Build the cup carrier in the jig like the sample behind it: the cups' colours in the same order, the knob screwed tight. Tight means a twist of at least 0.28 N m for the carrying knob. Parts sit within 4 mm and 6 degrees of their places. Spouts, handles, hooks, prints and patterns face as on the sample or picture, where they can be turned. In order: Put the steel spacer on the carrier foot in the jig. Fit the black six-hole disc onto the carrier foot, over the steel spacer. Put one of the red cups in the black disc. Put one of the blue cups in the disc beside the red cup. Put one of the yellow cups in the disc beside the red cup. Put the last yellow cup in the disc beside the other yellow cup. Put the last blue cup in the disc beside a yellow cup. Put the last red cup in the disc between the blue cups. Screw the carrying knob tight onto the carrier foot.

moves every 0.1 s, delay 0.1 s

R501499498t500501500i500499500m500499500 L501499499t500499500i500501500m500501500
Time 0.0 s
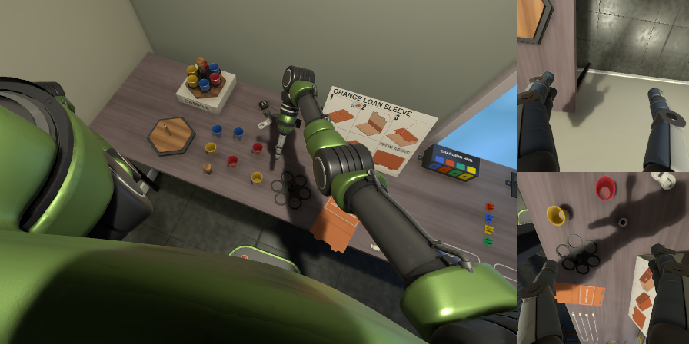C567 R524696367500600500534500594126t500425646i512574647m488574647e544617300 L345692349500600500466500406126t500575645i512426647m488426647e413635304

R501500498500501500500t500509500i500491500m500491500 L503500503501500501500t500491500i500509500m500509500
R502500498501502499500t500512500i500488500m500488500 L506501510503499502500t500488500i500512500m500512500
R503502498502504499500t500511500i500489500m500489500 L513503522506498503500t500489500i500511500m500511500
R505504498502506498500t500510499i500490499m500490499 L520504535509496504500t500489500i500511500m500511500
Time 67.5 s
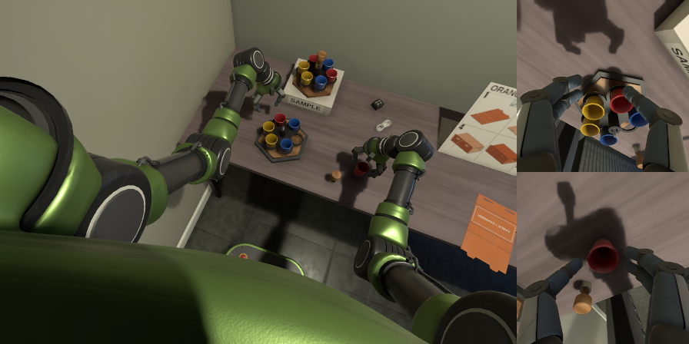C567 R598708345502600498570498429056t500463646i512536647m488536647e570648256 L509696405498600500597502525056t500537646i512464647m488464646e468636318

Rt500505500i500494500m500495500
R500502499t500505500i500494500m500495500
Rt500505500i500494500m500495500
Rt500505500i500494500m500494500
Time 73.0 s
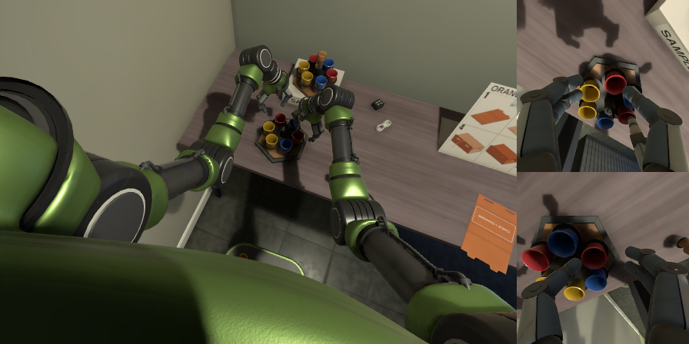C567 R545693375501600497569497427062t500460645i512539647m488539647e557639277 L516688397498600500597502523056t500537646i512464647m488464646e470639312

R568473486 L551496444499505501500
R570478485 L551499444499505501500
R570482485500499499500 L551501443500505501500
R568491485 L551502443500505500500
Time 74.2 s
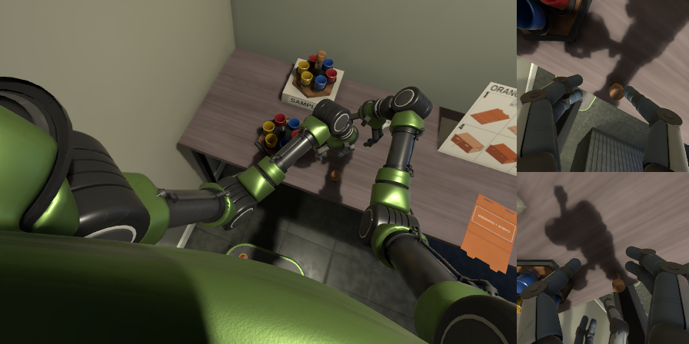C567 R590688366501600499570498428063t500460645i512540647m488539647e572640273 L564690345495600500600505507056t500537646i512464647m488464646e483645290

L519527477
L509520488
L503511495
hold
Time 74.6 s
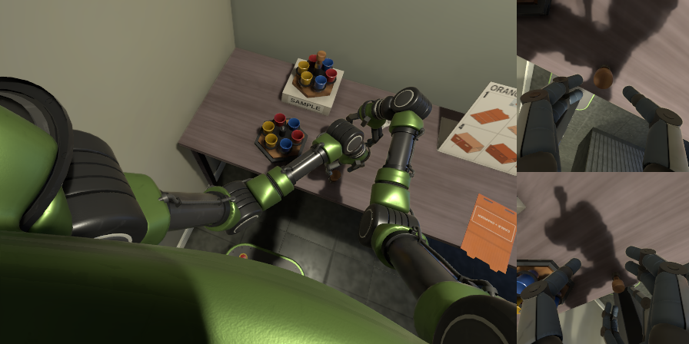C567 R590688367501600499570498428063t500460645i512540647m488539647e572640273 L572699337494600500600506504056t500537646i512464647m488464646e486644288

hold
hold
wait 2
L498500500
hold
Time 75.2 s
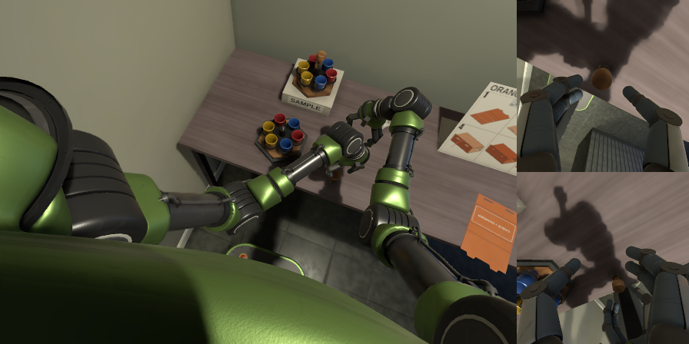C567 R590688367501600499570498428063t500460645i512540647m488539647e572640273 L573700336495600500600505504056t500537646i512464647m488464646e486644287

hold
L498499499
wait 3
L499507500t500495500i500505500m500505500
L499516500
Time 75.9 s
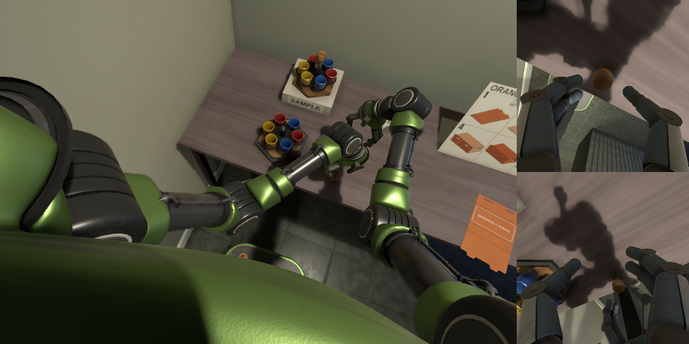C567 R590688367502600499570498428063t500460645i512540647m488539647e572640273 L572700336495600500600505504056t500537646i512464647m488464646e485644287

L499521500t500495500i500505500m500505500
L499522500t500494500i500505500m500505500
L498518499t500494500i500505500m500505500
L498513499t500494500i500505500m500505500
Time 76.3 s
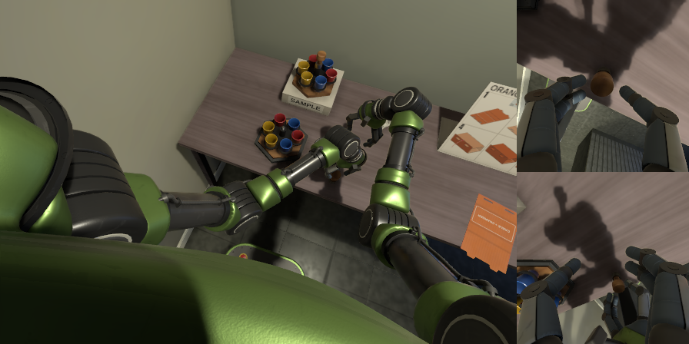C567 R590688367502600499570498428063t500460645i512540647m488539647e572640273 L572706337495600500600505504045t500532646i512469647m488469646e486644287

L499508499500500500500t500494500i500505500m500505500
Lt500494500i500505500m500505500
Lt500494500i500505500m500505500
Lt500494500i500505500m500505500
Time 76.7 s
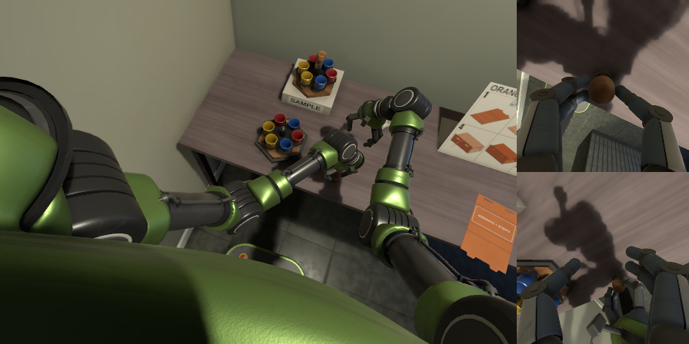C567 R590688367502600499570498428063t500460645i512540647m488539647e572640273 L572709336495600500600505504032t500524646i512475647m488475646e486644288

Lt500498499i500501500m500501500
Lt500494498i500504499m500503499
Lt500490496i500507498m500506498
Lt500488496i500509497m500509498
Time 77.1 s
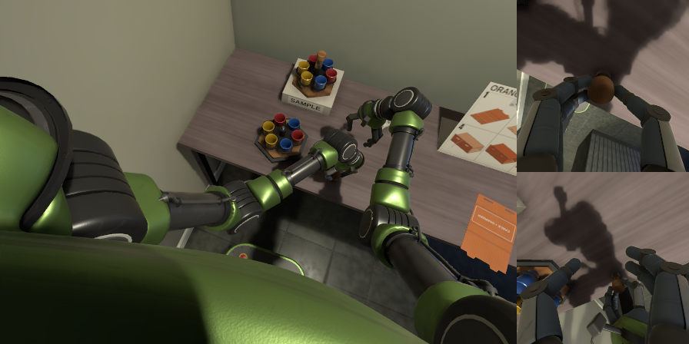C567 R590688367501600499570498428063t500460645i512540647m488539647e572640273 L572709337495600500600505504029t500522646i512477647m488476647e486644288

Li500509497m500508498
Li500510497m500509497
hold
hold
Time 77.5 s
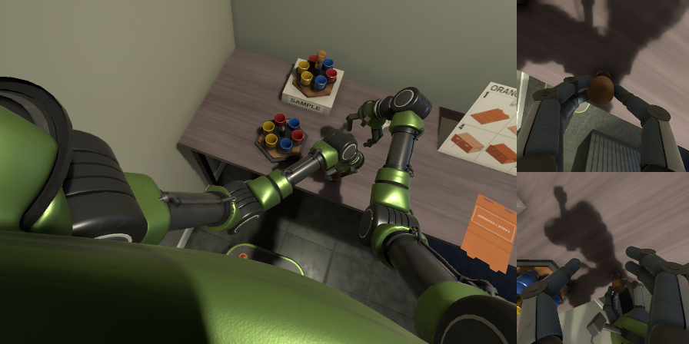C567 R590688367501600499570498428063t500460645i512540647m488539647e572640273 L572709336495600500600505504027t500521645i512477647m488477646e486644288

R499497499 L499497499
R499491499e501491502 L499491499e501492501
R499483499e501482502 L499483500e501483502
R499474499e501474502 L499474500e501475502
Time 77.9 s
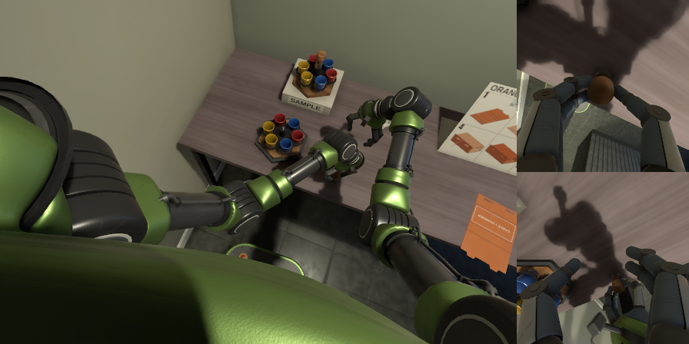C567 R590688366501600499570498428063t500460645i512540647m488539647e572640273 L572709336495600500600505504027t500521645i512477647m488477646e486644288

R499467499e501471503 L499466499e501472501
R499466499e501470503 L499465499e501471501
R499468499e501470502 L498468499e501471501
R499470499e501470502 L498470499e501470502
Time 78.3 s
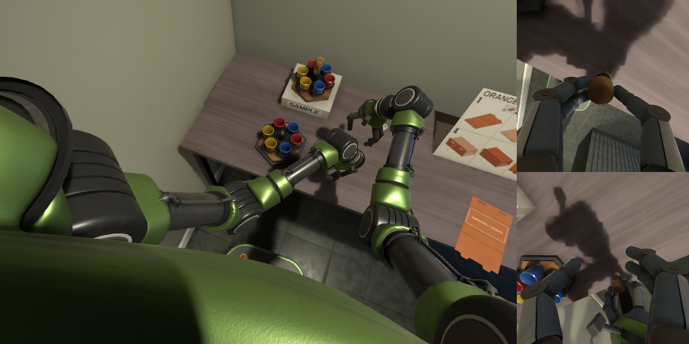C567 R590687366502600499570498429063t500460645i512540647m488539647e572640273 L572708337495600500600505504027t500521645i512477647m488477646e486644288

R499470499e501470502 L499470499e501470502
R498470499e501470502 L499470499e502470502
R498471499e501470502 L499471499e502470502
R498477499e501470502 L499477499e502470502
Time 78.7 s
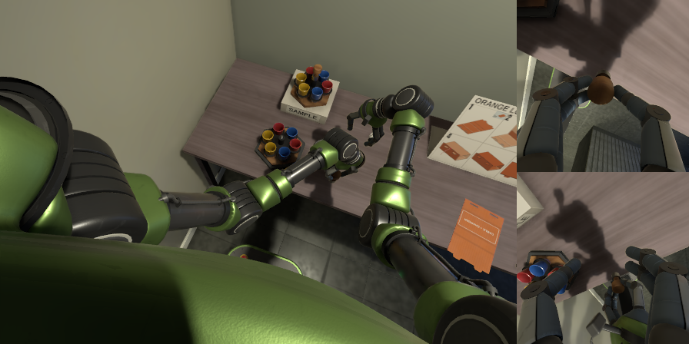C567 R590687366501600499570498428063t500460645i512540647m488539647e572640273 L572708336495600500600505504027t500521645i512477647m488477646e486644287

R499485499 L499485499
hold
hold
hold
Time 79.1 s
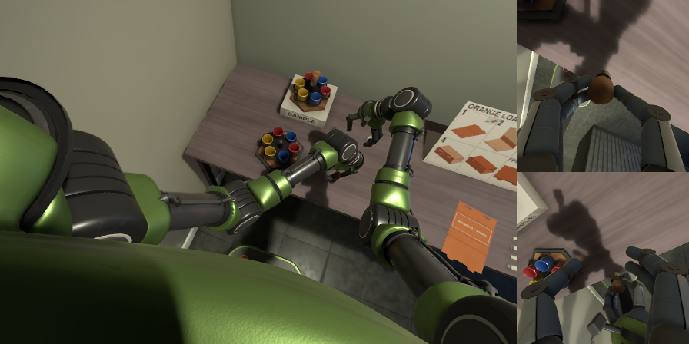C567 R590688366501600499570498428063t500460645i512540647m488539647e572640273 L572709336495600500600505504027t500521645i512477647m488477646e486644288

L499498500
hold
hold
L493497504500499500500
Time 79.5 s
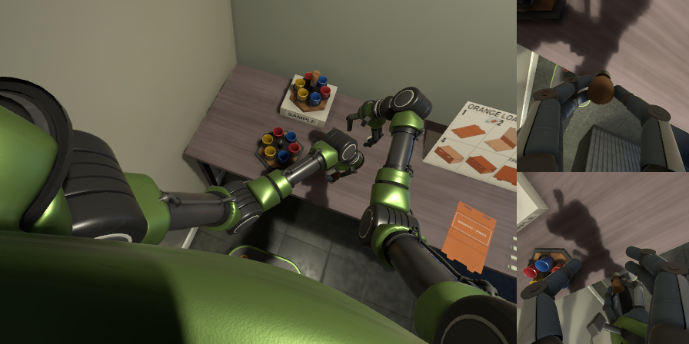C567 R590688366501600499570498428063t500460645i512540647m488539647e572640273 L572709336495600500600505504027t500521645i512477647m488477646e486644287

L487495511500497500500
L477492520500493500500
L468490529500490500500
L459487536500486500500
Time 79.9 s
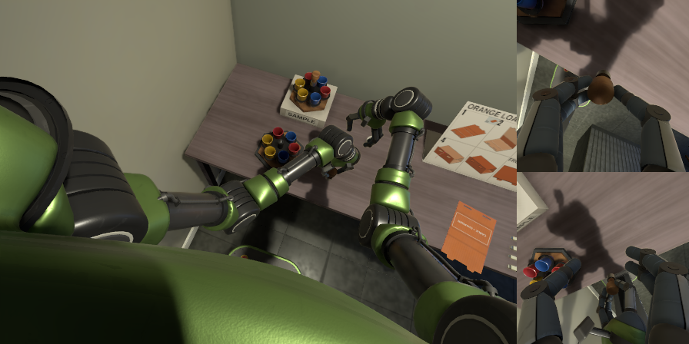C567 R590688366501600499570498428063t500460645i512540647m488539647e572640273 L568708341495600499599505509027t500521645i512477647m488477646e484645288

L454486541500485500500
L451485543500484500500
L450484545500483500500
L450485545500483500500
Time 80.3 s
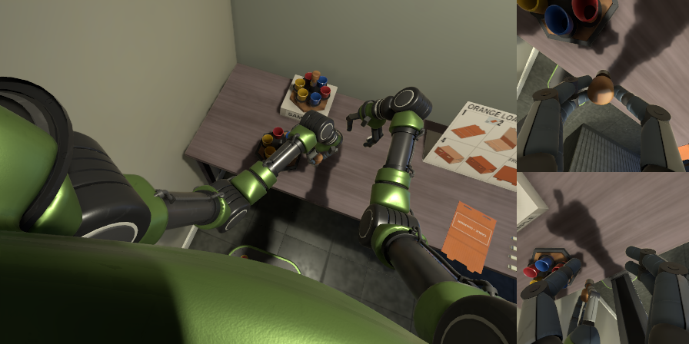C567 R590688366501600499570498428063t500460645i512540647m488539647e572640273 L554704354495600498597505525027t500521645i512477647m488477646e478646289

L449487546501483501500
L449490546501483501500
L450494545501483501500
L452501543500484500500
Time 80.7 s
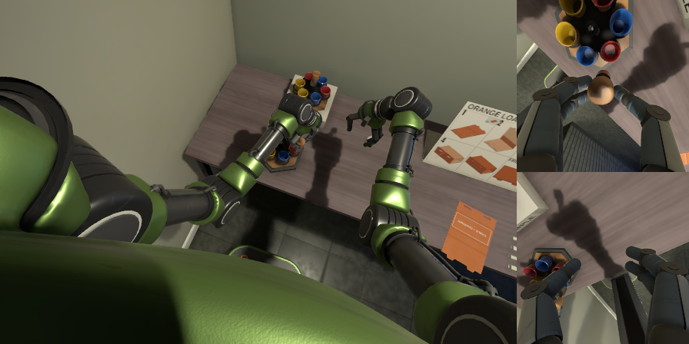C567 R590688366501600499570498428063t500460645i512540647m488539647e572640273 L538700369495600498590505543027t500521645i512477647m488477646e473647292

L457508538500485500500
L468515528500489500500
L480518517
L490515508501497501500
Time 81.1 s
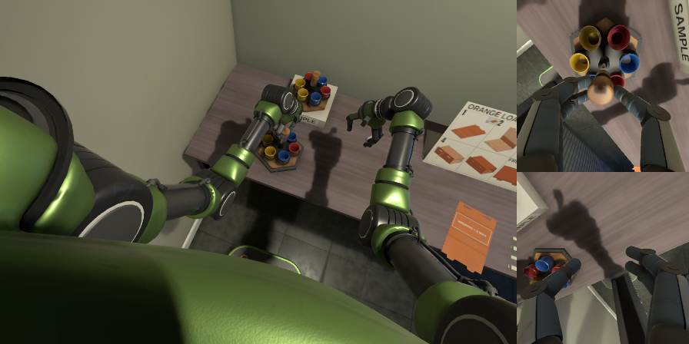C567 R590688366502600499570498428063t500460645i512540647m488539647e572640273 L526703380496600496583505556027t500521645i512477647m488477646e470646296

hold
hold
hold
hold
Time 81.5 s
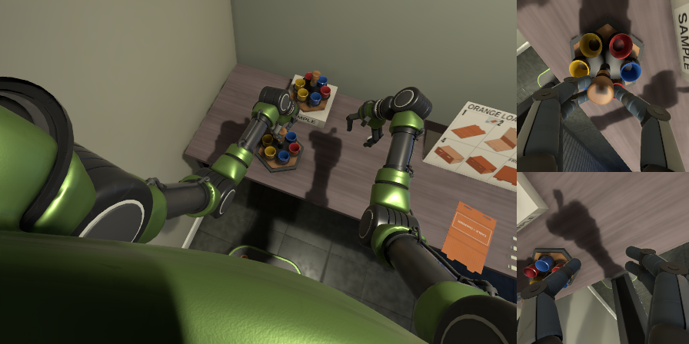C567 R590688366502600499570498428063t500460645i512540647m488539647e572640273 L524706382495600497582506557027t500521645i512477647m488477646e470646297

L501501498
L502503498500499500500
L502507498
L501510499
L500512499
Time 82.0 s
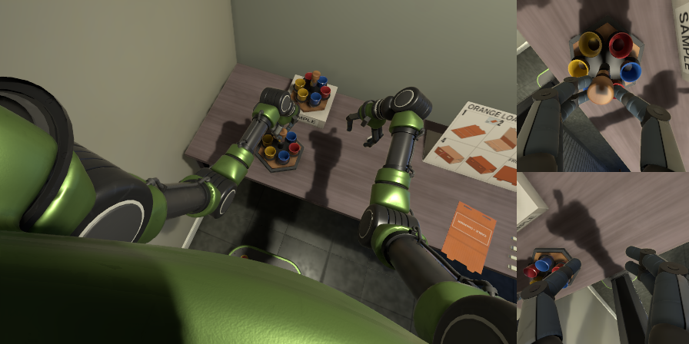C567 R590688366502600499570498428063t500460645i512540647m488539647e572640273 L525708381495600497581506558027t500521645i512477647m488477646e470646297

L499511499
L499507499
hold
hold
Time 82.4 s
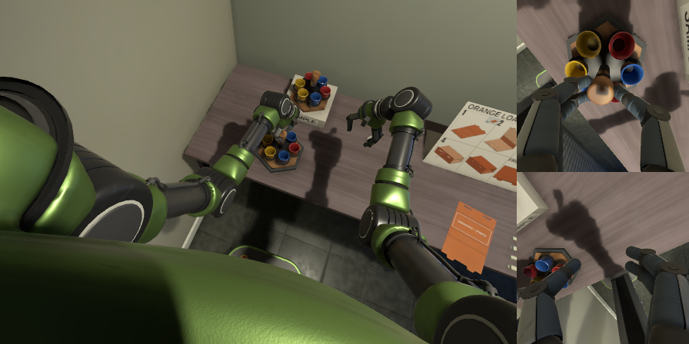C567 R590688366502600499570498428063t500460645i512540647m488539647e572640273 L525711382495600497581506558027t500521645i512477647m488477646e471646298

hold
hold
L500501498500510500500
L500501498500521500500t500491497m500508498
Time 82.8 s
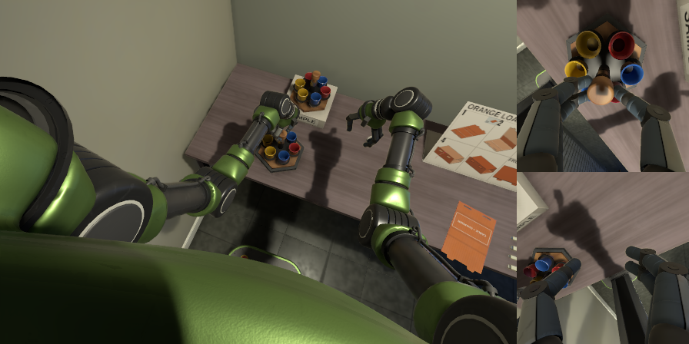C567 R590688366502600499570498428063t500460645i512540647m488539647e572640273 L525711382495600497581506558027t500521645i512477647m488477646e471646298

L499502497500539500500i500509497
L499502497500553500500
L499502497500564499500t500491498i500508498m500507499
L499501497500569499500
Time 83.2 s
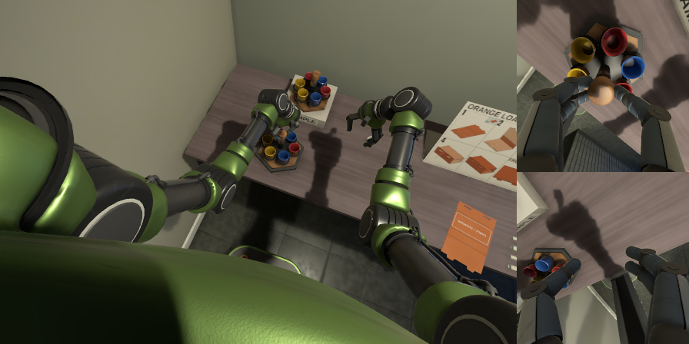C567 R590688367502600499570498428063t500460645i512540647m488539647e572640273 L525711382494600499596506528027t500522645i512478646m488478646e471644301

L499501497499571499500
L499501498499571499500
L499501498499571499500
L498501498499571499500
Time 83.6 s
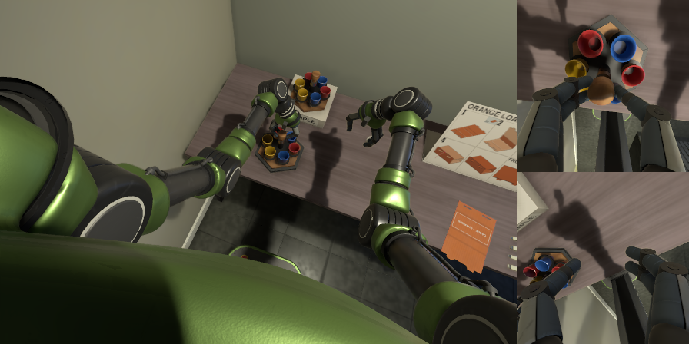C567 R590688367502600499570498428063t500460645i512540647m488539647e572640273 L524711381494600504589507455027t500522646i512478646m488478646e474639311

L498501498499571500500
L498501498498571500500
L498501498498571501500
L497500498498569501500
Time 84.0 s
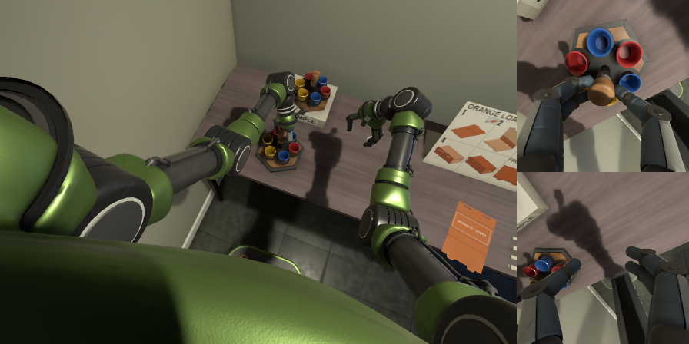C567 R590688367502600499570498428063t500460645i512540647m488539647e572640273 L524711381498600507541507409027t500522646i512479646m488478646e481630321

L497500498499559501500i500505498m500506498
L498500498499545500500
L498500498499528500500
hold
